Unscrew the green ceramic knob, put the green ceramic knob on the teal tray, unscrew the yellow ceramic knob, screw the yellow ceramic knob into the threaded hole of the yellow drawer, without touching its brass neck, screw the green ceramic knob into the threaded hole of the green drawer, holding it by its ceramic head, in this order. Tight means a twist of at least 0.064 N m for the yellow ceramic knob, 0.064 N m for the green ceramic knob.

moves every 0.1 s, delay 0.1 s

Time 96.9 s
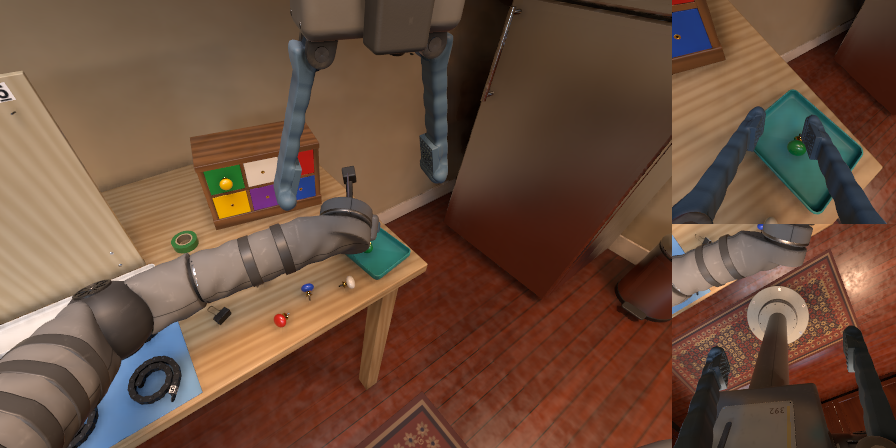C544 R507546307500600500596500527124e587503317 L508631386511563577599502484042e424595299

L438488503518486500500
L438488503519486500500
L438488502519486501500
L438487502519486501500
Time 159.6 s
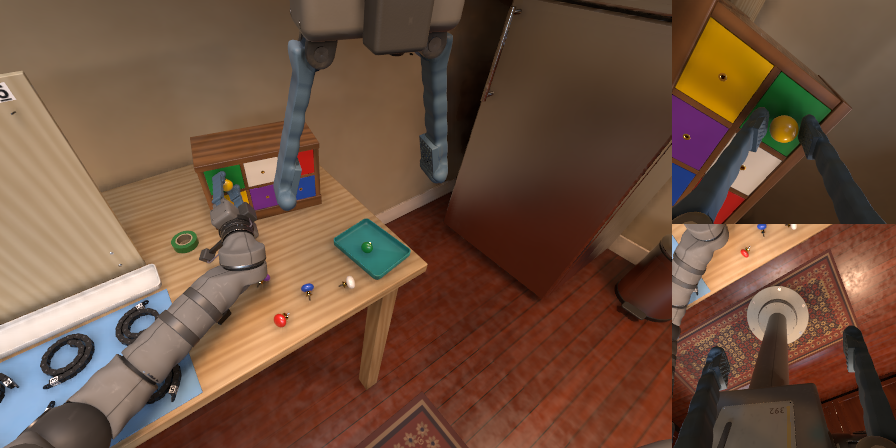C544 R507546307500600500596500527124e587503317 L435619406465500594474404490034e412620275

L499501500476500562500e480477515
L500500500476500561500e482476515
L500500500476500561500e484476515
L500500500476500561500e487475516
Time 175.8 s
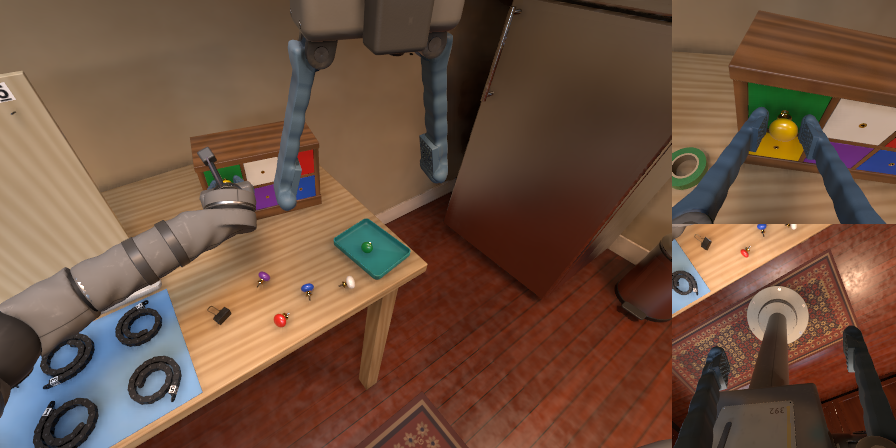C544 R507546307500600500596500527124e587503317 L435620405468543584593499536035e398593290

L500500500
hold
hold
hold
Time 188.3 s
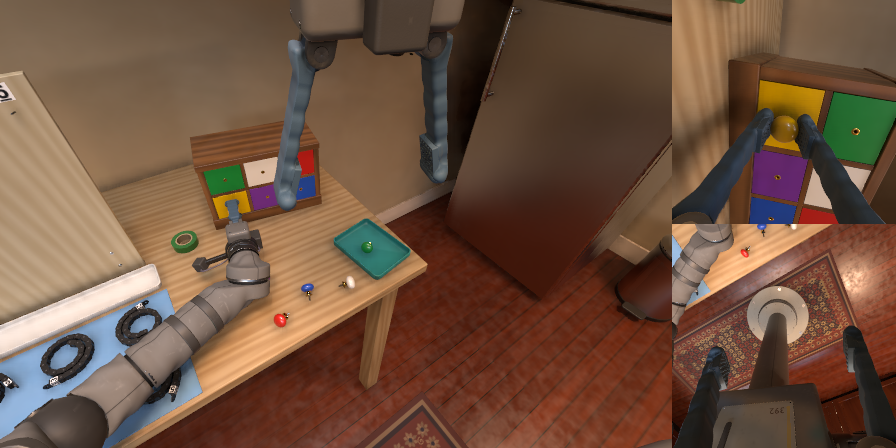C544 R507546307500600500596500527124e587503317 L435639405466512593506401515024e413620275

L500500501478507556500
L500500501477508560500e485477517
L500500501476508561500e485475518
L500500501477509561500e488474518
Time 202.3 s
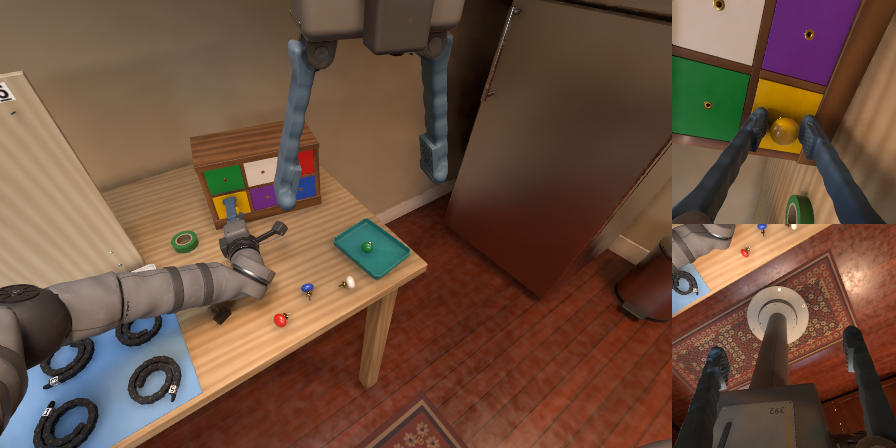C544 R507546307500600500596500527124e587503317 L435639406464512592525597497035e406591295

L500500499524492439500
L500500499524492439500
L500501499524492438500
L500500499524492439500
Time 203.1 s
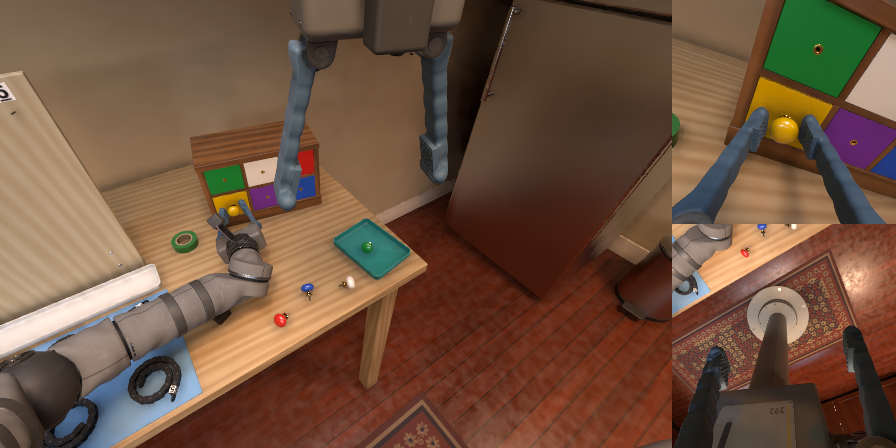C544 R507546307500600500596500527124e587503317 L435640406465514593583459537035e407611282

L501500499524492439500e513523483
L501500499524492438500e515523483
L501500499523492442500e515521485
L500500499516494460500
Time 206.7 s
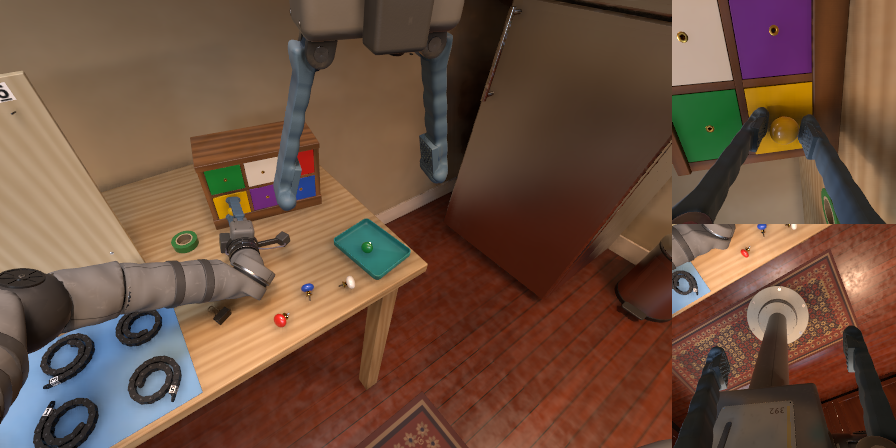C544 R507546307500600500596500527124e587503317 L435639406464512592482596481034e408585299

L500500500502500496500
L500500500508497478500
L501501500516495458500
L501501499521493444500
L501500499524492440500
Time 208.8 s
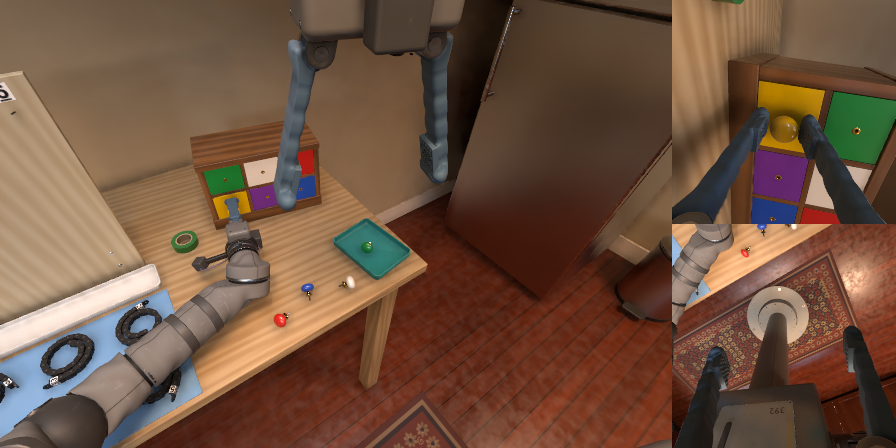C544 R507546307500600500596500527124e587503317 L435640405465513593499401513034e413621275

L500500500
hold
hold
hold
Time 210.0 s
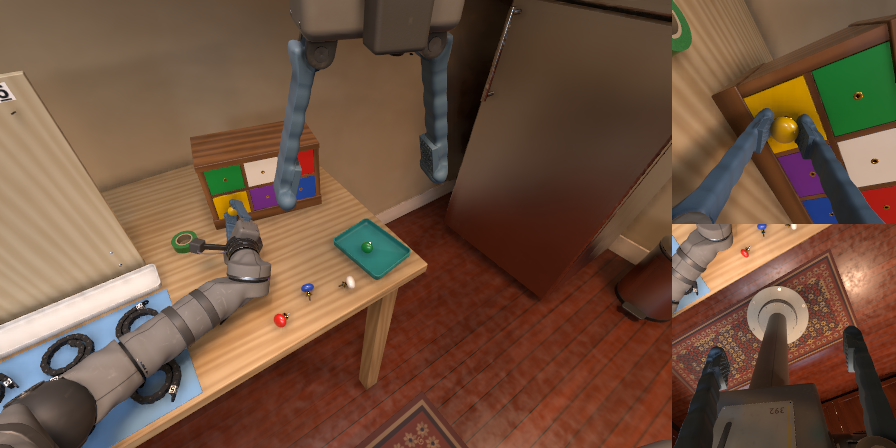C544 R507546307500600500596500527124e587503317 L435639405465513593555423532024e409615279

L500500502476509562500e491475518
L500500502477509561500e493475518
L500500501477509561504e494474517
L500500501476509561500e496474517
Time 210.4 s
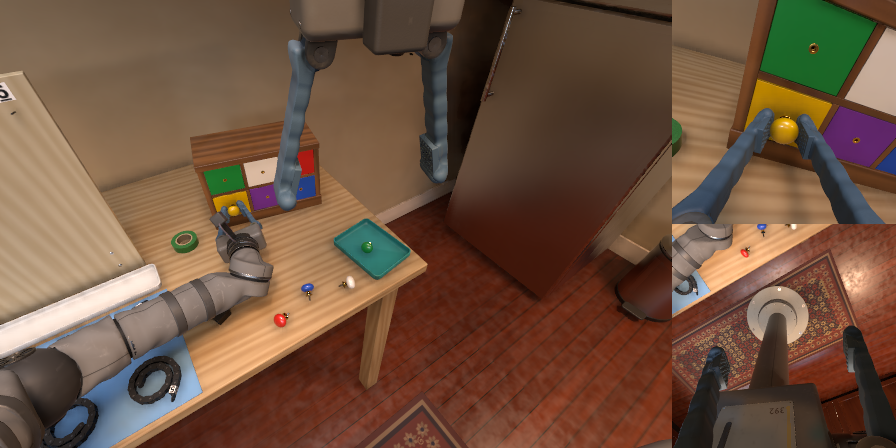C544 R507546307500600500596500527124e587503317 L435639406464513592593504536023e406604287

L500500501476508562500e498474517
L500500501476508562500e500473517
L499500501476509561500
L499500501476509561500
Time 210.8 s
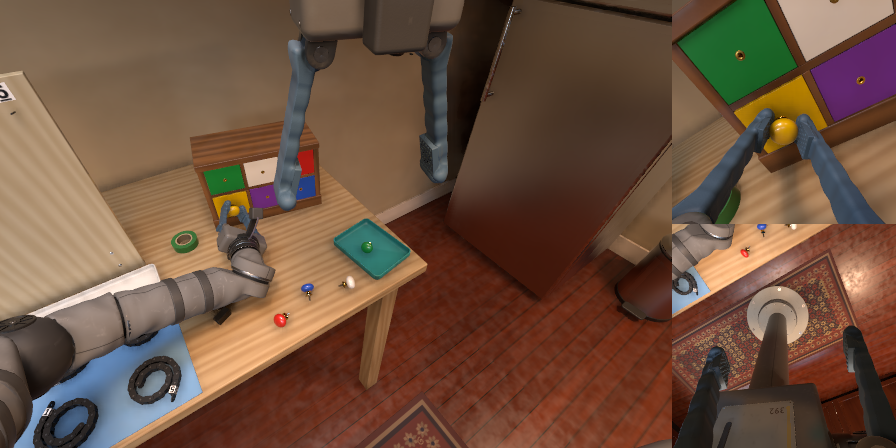C544 R507546307500600500596500527124e587503317 L435639406463512592569570518022e406597292

L499500501476508561500
L499500501478507558500
L499499501484505541500
L499499501491503521512
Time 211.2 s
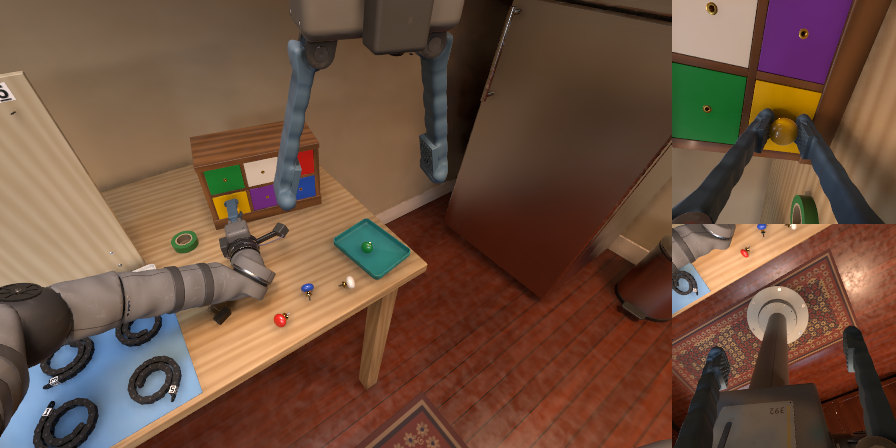C544 R507546307500600500596500527124e587503317 L435640406464512592501599488022e407588297

L499499501497501507500
hold
hold
hold
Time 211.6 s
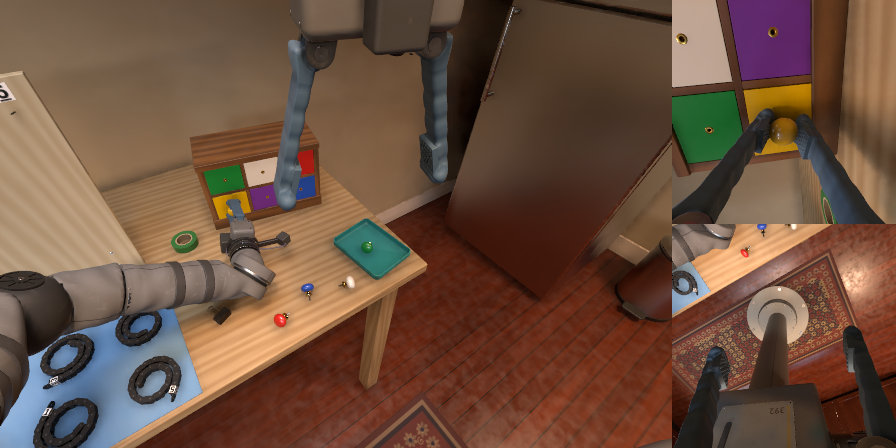C544 R507546307500600500596500527124e587503317 L435639406464512592482596480032e408586298

hold
hold
hold
L501501499508497479500e498507496
L501501499517495457500e495516491
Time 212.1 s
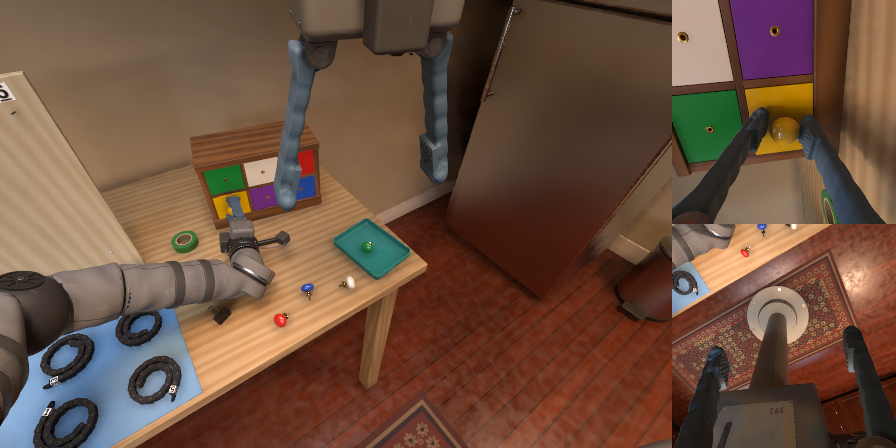C544 R507546307500600500596500527124e587503317 L435639407464512592484597481034e408586298

L501501499522493442500
L500500499524492439500
L500499499524492439500
L500500499524492439500
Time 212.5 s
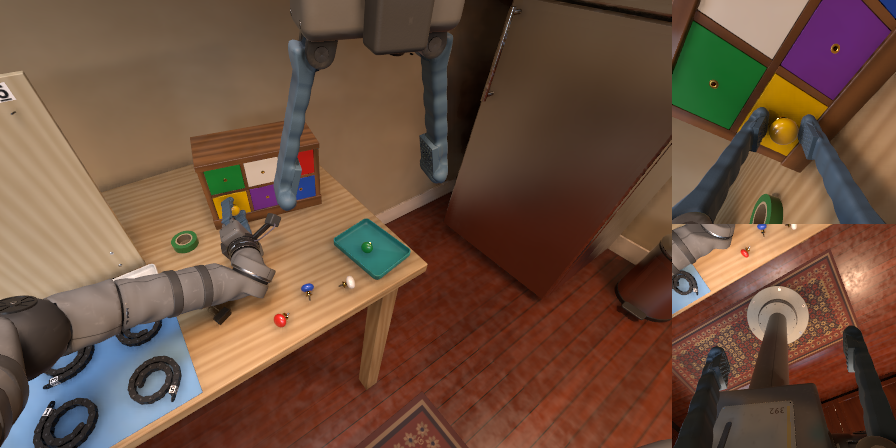C544 R507546307500600500596500527124e587503317 L435640406464513592551585508034e406593294

L500500499524492439500e499525484
L500500499524492438500e501524484
L500500499524492439500e502524484
L500500499524492439500e504525483
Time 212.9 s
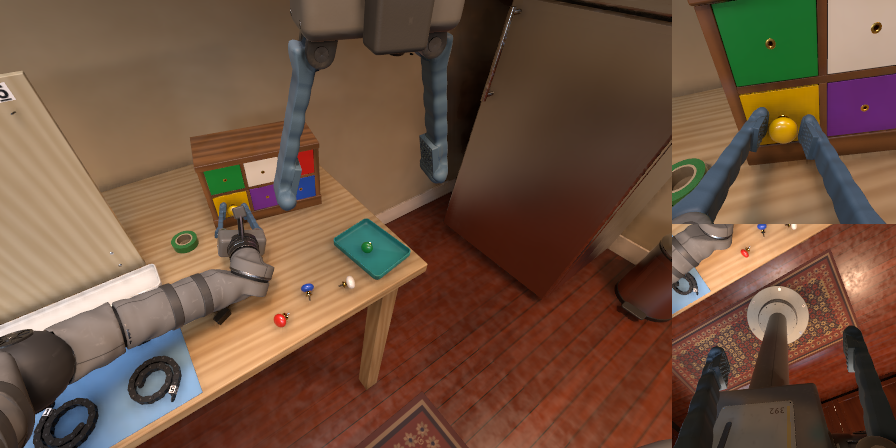C544 R507546307500600500596500527124e587503317 L435639406465514592593509534034e405604287

L500500499524492439500e507524483
L500500499524492439500e509524483
L500500499524492439500e511524483
L501500499524492438500e513523483
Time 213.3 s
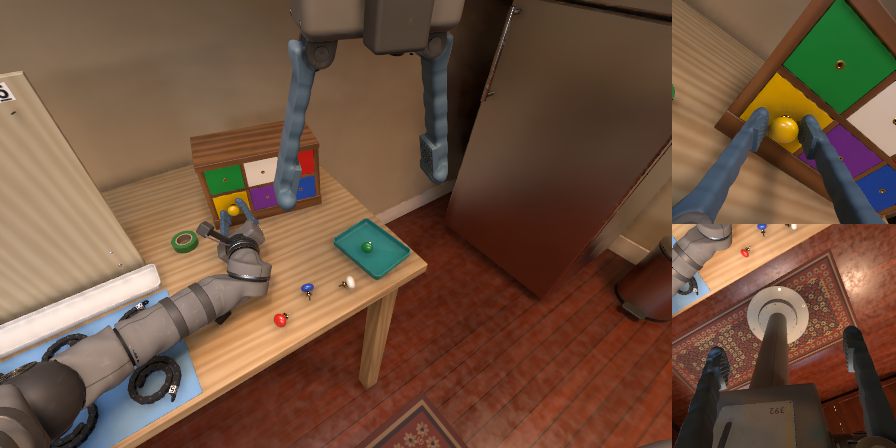C544 R507546307500600500596500527124e587503317 L435640406465514593573441536034e407611282

L501500499524492438500e515522484
L500500499523492442500e515520485
L500500499516494461500
L500500500508497481500
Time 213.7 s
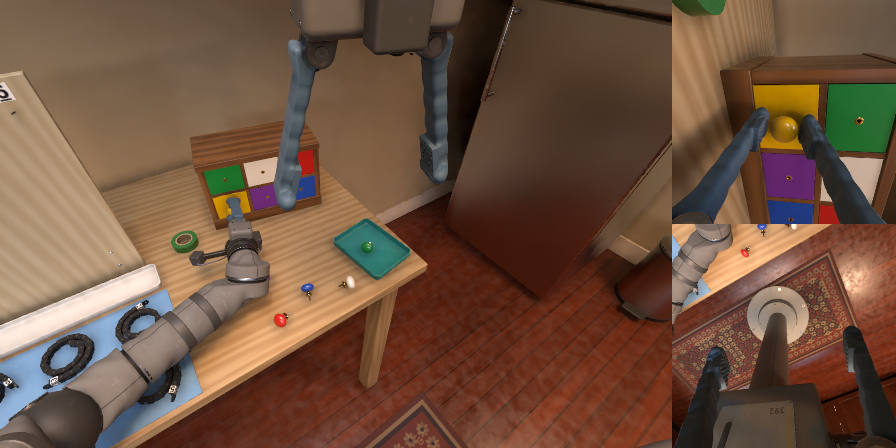C544 R507546307500600500596500527124e587503317 L435639405466513593503401514034e413620275

hold
L499500500500500499485
L500500500
hold
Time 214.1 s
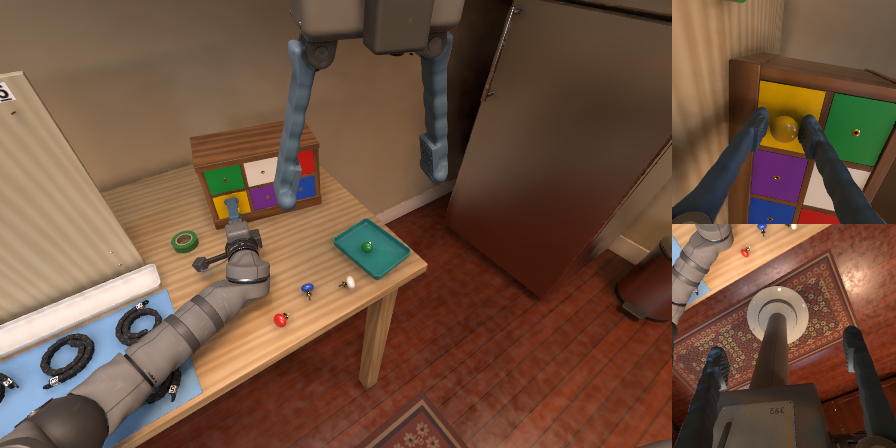C544 R507546307500600500596500527124e587503317 L435640405466513593498401513034e413621275

hold
hold
hold
L500500500499501504494
L500500500492503522500
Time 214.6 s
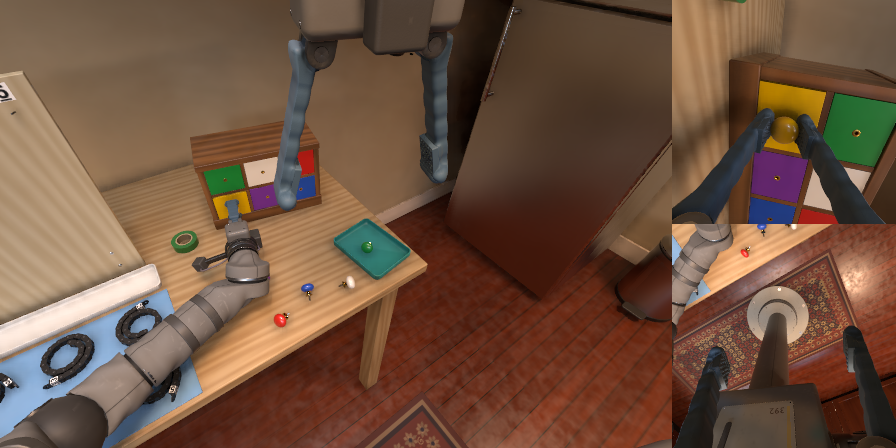C544 R507546307500600500596500527124e587503317 L435640405466513593498401513023e413620275

L500500501485506542500
L500500501479507556500
L500500501477508560500e486477517
L500500502477509561500e487475518
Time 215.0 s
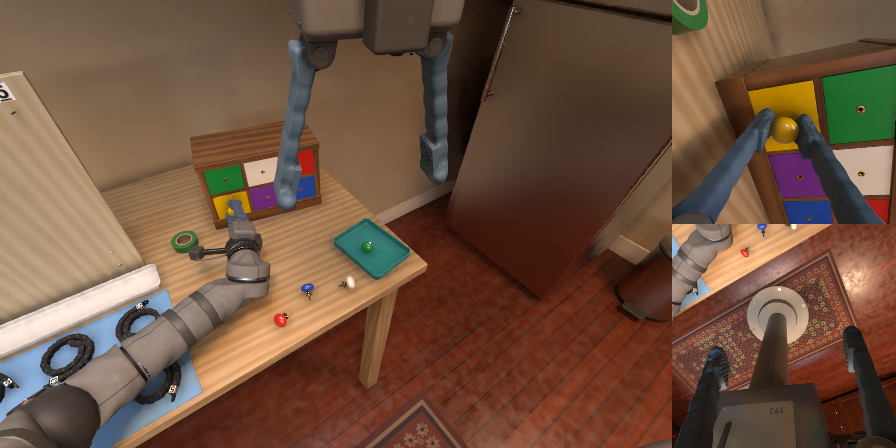C544 R507546307500600500596500527124e587503317 L435640405465513593539412527023e411617278

L500500502477509561500e488474518
L500500502477509562500e491475517
L500500502477509562500e493475517
L500500502476509562500e494474517
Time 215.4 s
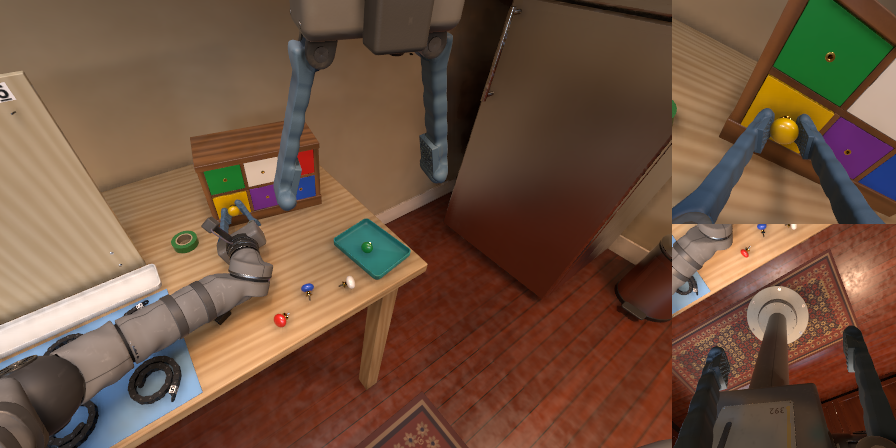C544 R507546307500600500596500526124e587503317 L435639406464513592591484538023e406606286

L500501501476509561500e496474517
L500501501476509561500e498473517
L499501501476509561500
L499500501476508561500
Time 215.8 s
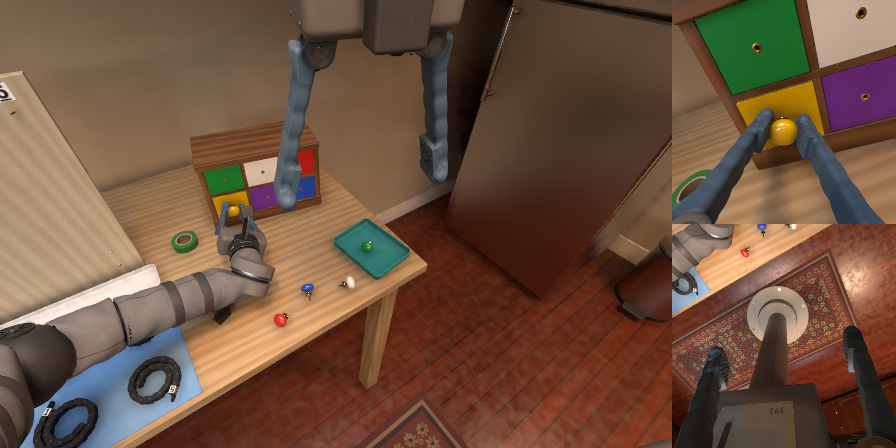C544 R507546307500600500596500527124e587503317 L435639406464512592576562521022e405597292

L499500501476508561500
L499500501476508561500
L499500501478508558500e506473515
L499500500484506541500
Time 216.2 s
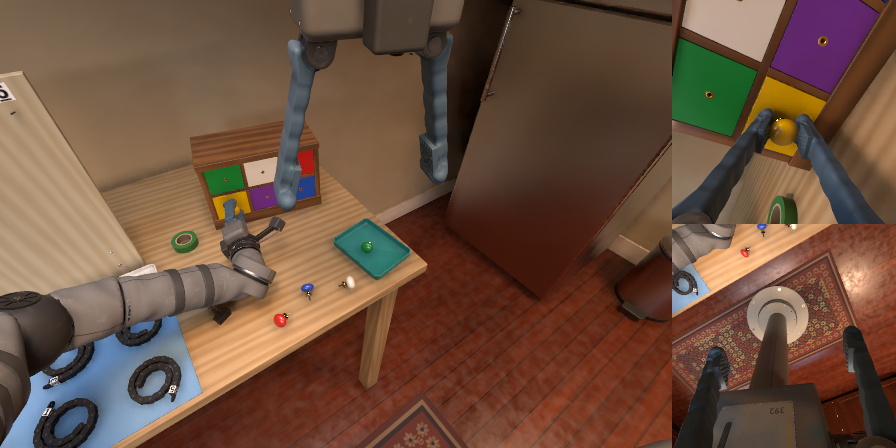C544 R507546307500600500596500527124e587503317 L435640406464512592520598495022e407590296

L499499500491503522513
hold
hold
hold
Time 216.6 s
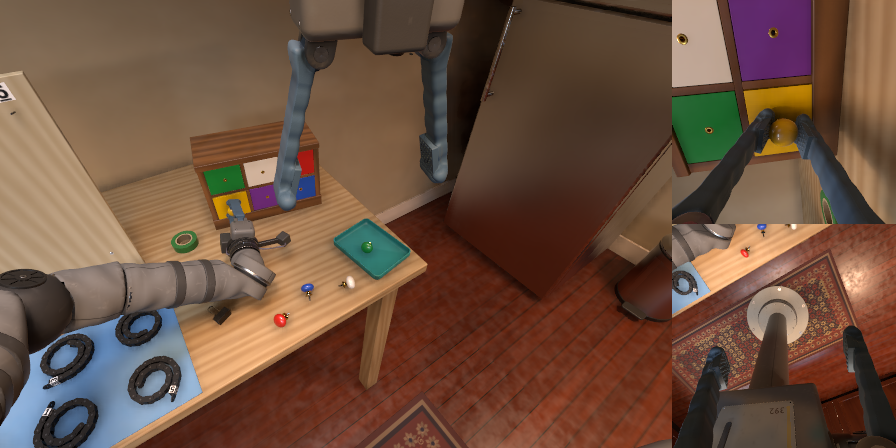C544 R507546307500600500596500527124e587503317 L435640406464512592482596481025e408585299

L501500501502500496500
L501500500508497478500
L500501500516495458500
L500501499521493444500
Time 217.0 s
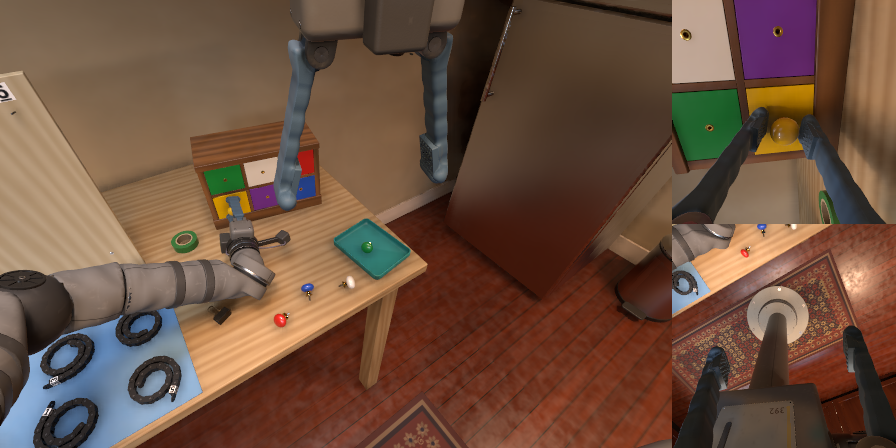C544 R507546307500600500596500526124e587503317 L435639407464512592497599486035e407588297

L500500499524492439500
L500500499524492438500e496525484
L500500499524492439500e498524485
L501500499524492439500e499524484
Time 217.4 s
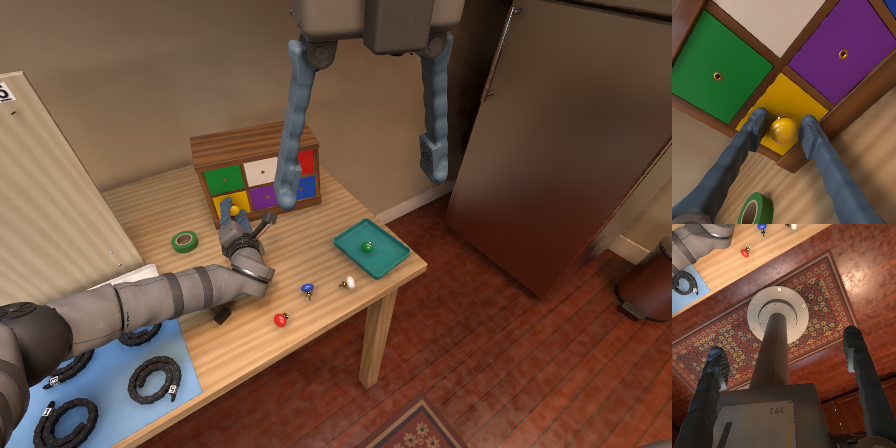C544 R507546307500600500596500527124e587503317 L435640406464513592559580512035e405595292

L501500499524492439500e501525483
L500500499524492438500e503525483
L500500499524492439500e504525483
L500500499524492439500e506525483
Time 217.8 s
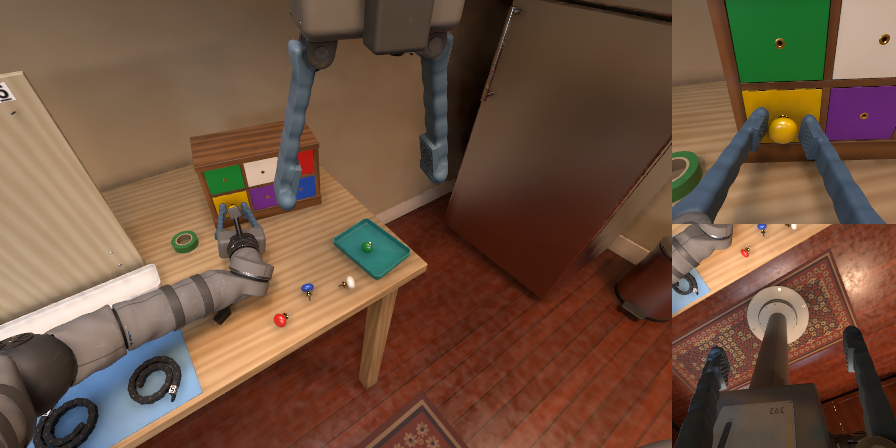C544 R507546307500600500596500527124e587503317 L435639406465514593593499536035e406606285

L500500499524492439500e509524483
L500500499524492439500e510524483
L500500499524492439500e512523483
L501500499524492438500e515523483
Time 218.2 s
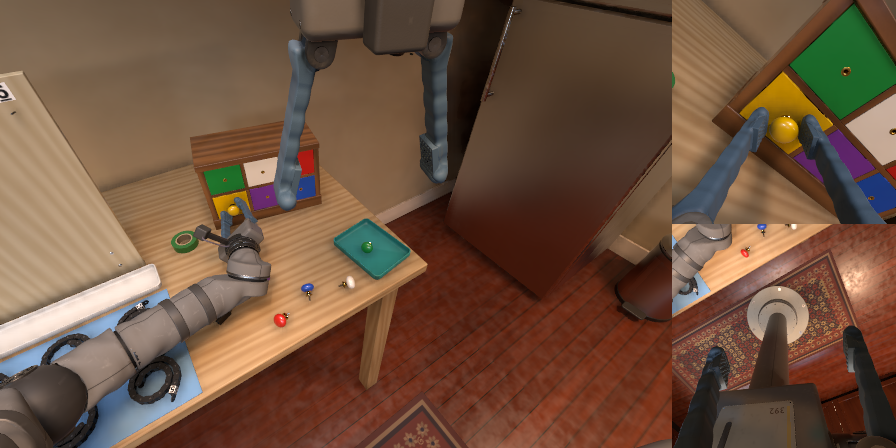C544 R507546307500600500596500527124e587503317 L435639406465513593566433534035e408613280

L501500499523492442500e515521485
L500500499516494460500
hold
L499500500502499495500
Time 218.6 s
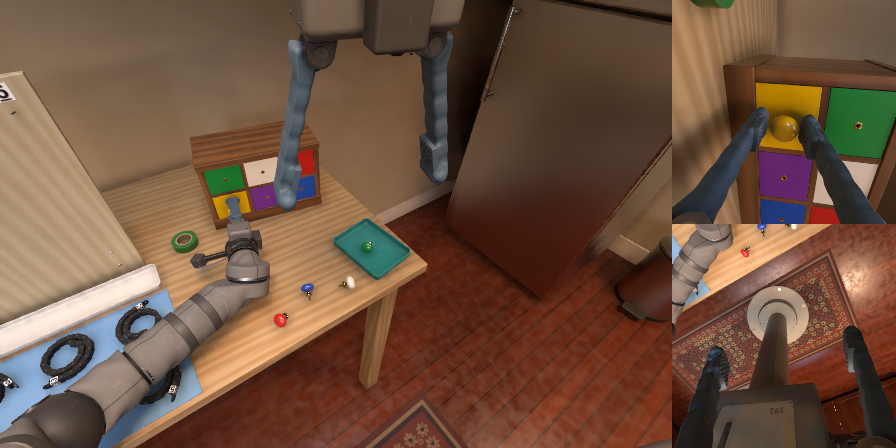C544 R507546307500600500596500527124e587503317 L435639406466513593503401514035e413620275

L500500500500500499484
hold
L500500500
hold
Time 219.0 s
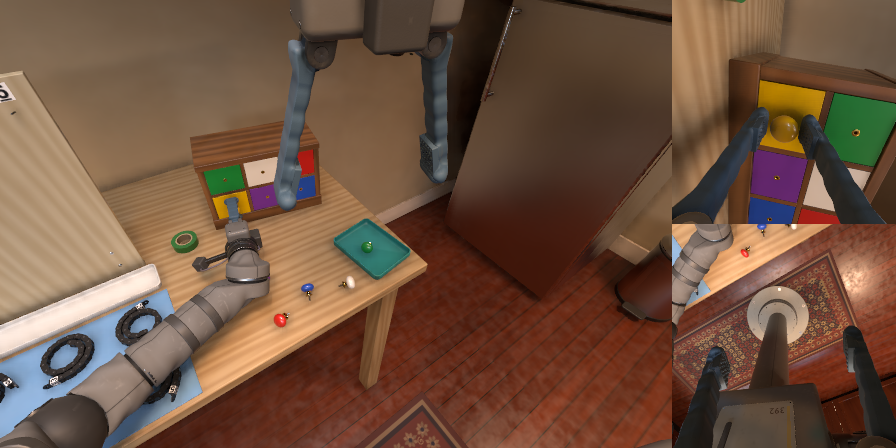C544 R507546307500600500596500527124e587503317 L435640405466513593498401513035e413621275

hold
hold
L500500500499501504500
L500500500492503522500
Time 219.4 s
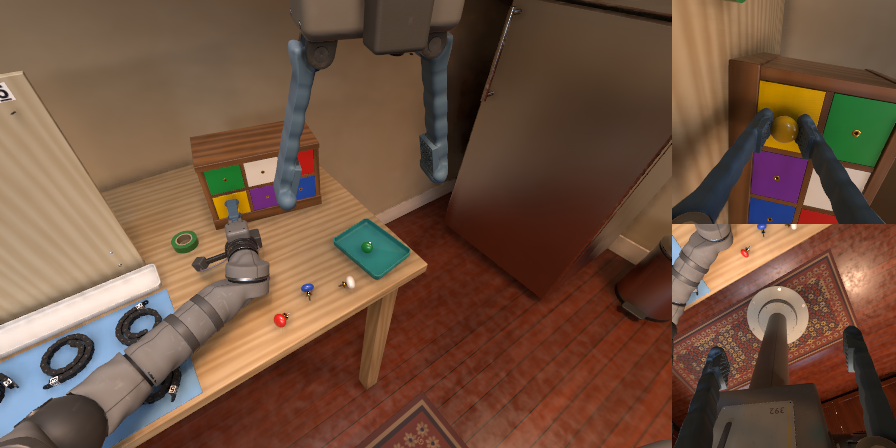C544 R507546307500600500596500527124e587503317 L435640406466513593498401513024e413620275

L500500501484506542492
L500500501479507556500
L500500501477508560500e486477517
L500500501477508561504e487475518
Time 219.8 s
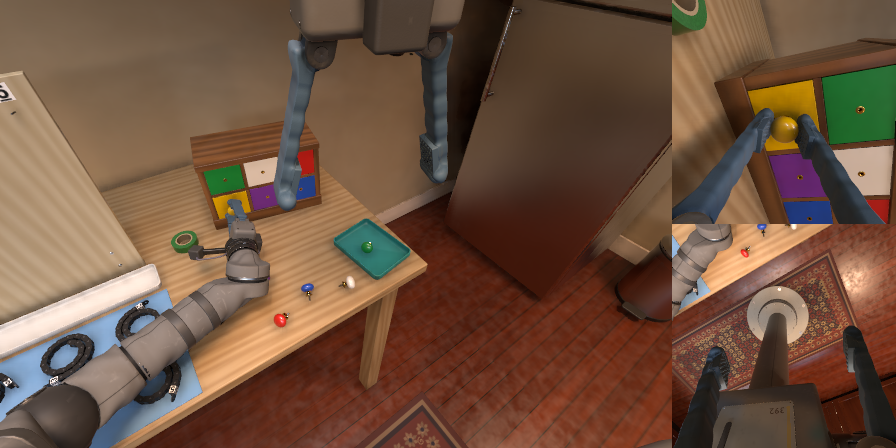C544 R507546307500600500596500527124e587503317 L435639406465513593548417529024e409615279

L500500501477509561500
L500500501477509561500
L500500501476509561500
L500500502476508561500e495474518
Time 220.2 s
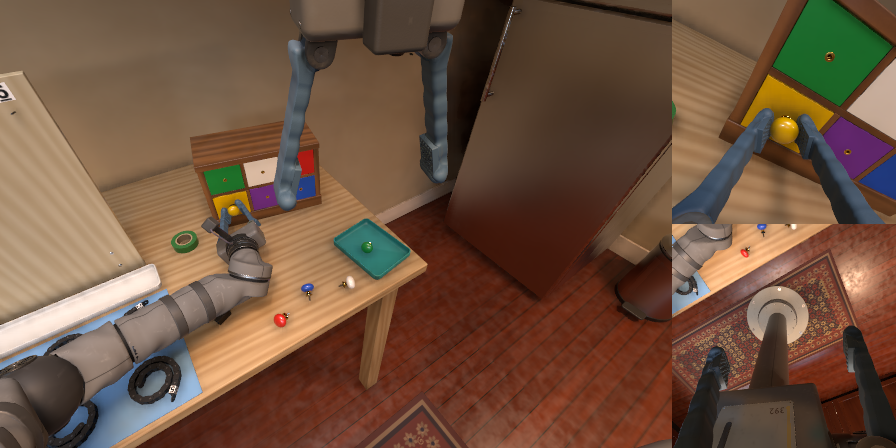C544 R507546307500600500596500527124e587503317 L435639406464513593591484537023e406606285

L500500502476509561500e496473518
L500500501477509561504e498473518
L500500501476509561500e500473517
L499500501476508561500e502473517
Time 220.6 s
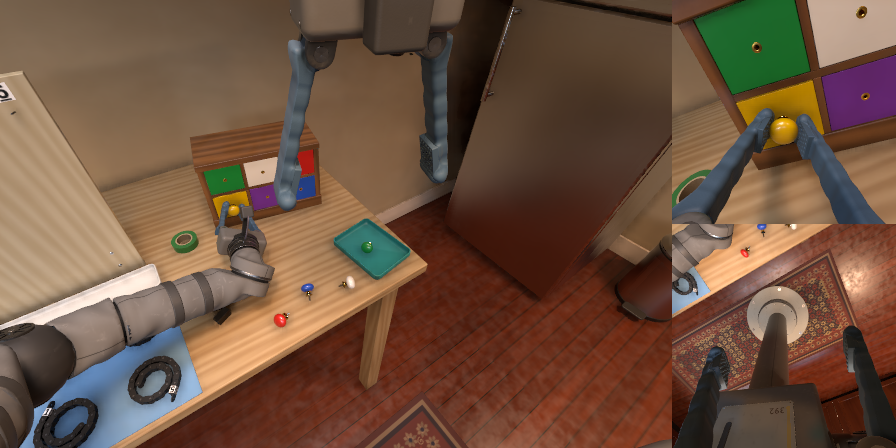C544 R507546307500600500596500527124e587503317 L435639406464513592581553524023e405599290

L499500501476508561500e504473516
L499500501476508561500e505473516
L499500501478508558500
L499499501484506541500
